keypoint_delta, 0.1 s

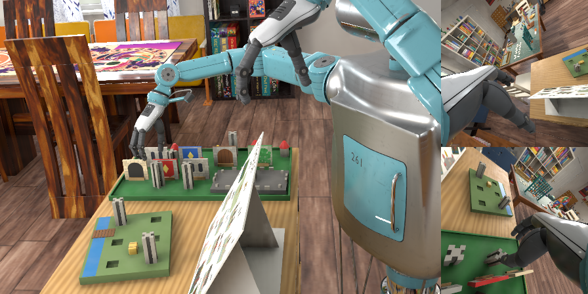R -247 608 1409, 0 100 -1, -67 -1 -75, 51, tips 15 14 125, 22 80 125, 4 80 125. L 67 260 828, 0 100 0, 90 0 44, 96, tips 15 12 123, 21 -106 124, 4 -106 125. Base. Camera 734, -3 40 92, 100 8 0

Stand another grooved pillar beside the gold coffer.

R503510512503501506499501497t500499500i500500500m500500500 L500500500 B500500500
